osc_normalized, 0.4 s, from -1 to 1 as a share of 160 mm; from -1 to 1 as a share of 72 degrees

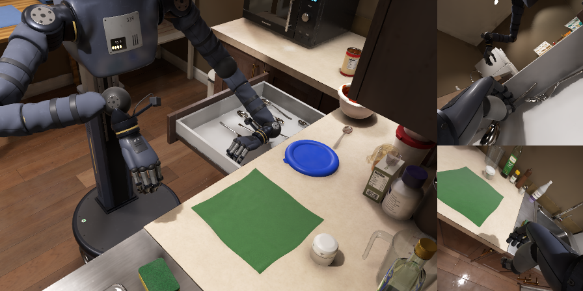R 542 -188 1023, 0 0 -100, 100 1 0, 34, tips 15 22 125, 21 71 126, 4 71 125, -12 72 122, -27 74 109. L 422 228 787, 2 -71 -71, -2 71 -71, 0, tips 15 -42 123, 21 -56 126, 4 -55 125, -13 -53 122, -27 -53 109. Base. Camera 1175 -554 1741, -56 54 -63, 65 76 7

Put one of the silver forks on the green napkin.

[0.000, 0.000, 0.000, 0.000, 0.000, 0.000, 0.30, 0.000, 0.000, 0.000, 0.000, 0.000, 0.000, 0.000, 0.000, 0.000, 0.000, 0.000, 0.000, 0.000, 0.000, 0.000, -0.010, 0.019, 0.093, 0.000, 0.000, 0.000, 1.00, 0.000, 0.000, 0.000, 0.000, 0.000, 0.000, 0.000, 0.000, 0.000, 0.000, 0.000, 0.000, 0.000, 0.000, 0.000, 0.000, 0.000, 0.000]
